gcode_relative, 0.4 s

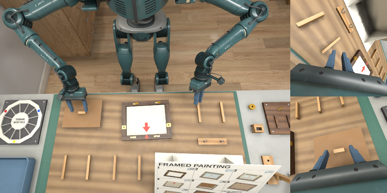R 498 -312 74, 57 0 -82, 1 -100 0, 64. L 468 289 104, 61 -1 -79, 55 -72 43, 20. Base. Camera 746 76 923, -35 -5 -94, -1 100 -5

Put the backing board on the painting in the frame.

T1 G91 G1 X4.2 Y0.0 Z-11.9
